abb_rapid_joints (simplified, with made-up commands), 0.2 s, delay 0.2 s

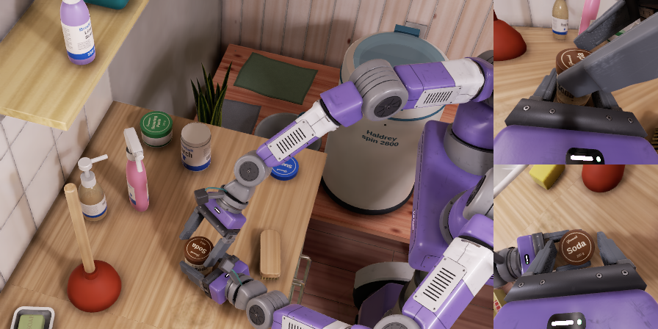R joints -37 84 -20 59 56 18 113, 600 240 88, 40 51 -76, 79 -61 0, 78. L joints 70 92 58 85 41 12 26, 603 237 37, 82 -52 -25, -53 -85 0, 62. Torso joints 378. Camera 384 1017 1358, 10 -63 -77, -97 -22 5
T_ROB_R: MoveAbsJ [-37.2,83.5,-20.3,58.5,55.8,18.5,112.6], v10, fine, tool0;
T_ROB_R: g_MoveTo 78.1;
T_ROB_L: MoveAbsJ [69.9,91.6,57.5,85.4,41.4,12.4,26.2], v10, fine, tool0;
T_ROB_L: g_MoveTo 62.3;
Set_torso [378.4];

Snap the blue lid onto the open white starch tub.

T_ROB_R: MoveAbsJ [-37.2,81.6,-19.4,61.5,56.1,17.2,111.5], v60, fine, tool0;
T_ROB_R: g_MoveTo 78.5;
T_ROB_L: MoveAbsJ [69.9,91.6,57.5,85.4,41.4,12.5,26.2], v10, fine, tool0;
T_ROB_L: g_MoveTo 49.9;
